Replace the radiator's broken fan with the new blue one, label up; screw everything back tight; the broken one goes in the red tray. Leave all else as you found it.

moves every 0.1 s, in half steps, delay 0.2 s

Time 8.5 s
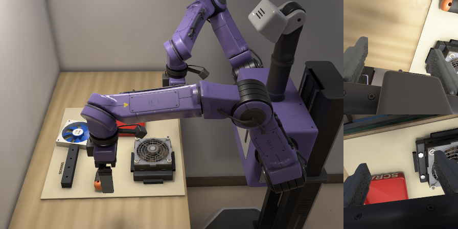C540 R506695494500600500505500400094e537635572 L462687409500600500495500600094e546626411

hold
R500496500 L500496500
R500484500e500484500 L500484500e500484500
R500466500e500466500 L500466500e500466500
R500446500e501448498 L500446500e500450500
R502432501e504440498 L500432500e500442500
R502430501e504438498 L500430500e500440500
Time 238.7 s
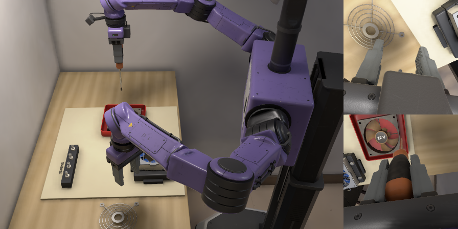C540 R455671531501600499495501600030e527636569 L470706422500600501567499574051e530641364

L480502446
L489500473
hold
hold
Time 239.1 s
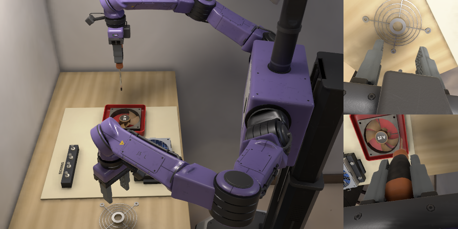C540 R455671531501600499495501600030e527636569 L465706409500600501567499574051e533645361

hold
L500522500
L500548500
L500586500e488528498
L500610500
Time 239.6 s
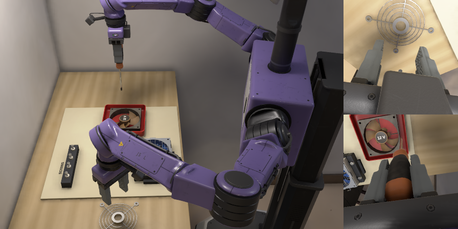C540 R455671531501600499495501600030e527636569 L464706408500600500567500574051e533646360

L500616500499500502500
L500606500
L500584500
L501564498
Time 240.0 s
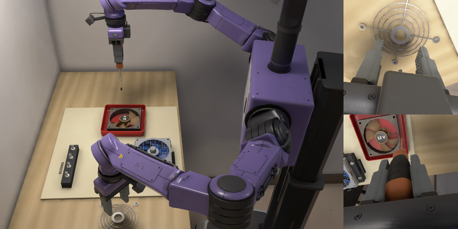C540 R455671531501600499495501600030e527636569 L464721408501600500567500574051e531649360

L500538500
L500520500
hold
L500502500500500500480
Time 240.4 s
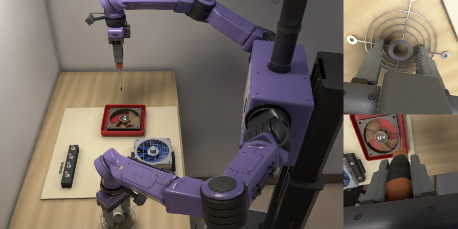C540 R455671531501600499495501600030e527636569 L464732408500600499567500574051e529651361

hold
hold
hold
L502498501
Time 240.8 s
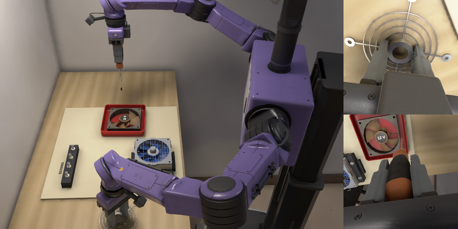C540 R455671531501600499495501600030e527636569 L464733408500600500567500574037e529651362

L502492501
L502484501
L500478500
L500476500
L500482500
hold
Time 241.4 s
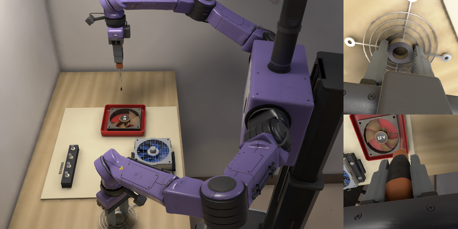C540 R455671531501600499495501600030e527636569 L464732408500600500567500574037e529651361

hold
hold
hold
L502476501
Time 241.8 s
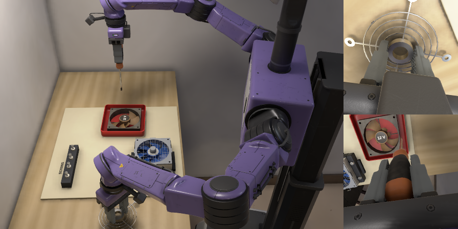C540 R455671531501600499495501600030e527636569 L464730408500600500567500574037e529650361

L503452505
L505414510e516488493
L510392519
L521394547
L535414577
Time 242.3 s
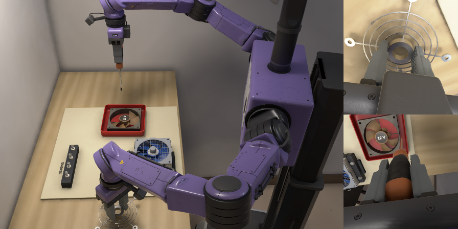C540 R455671531501600499495501600030e527636569 L464724408500600500567500574037e531650361

L546446610
L555472627e467446543
L558490638
L563498642
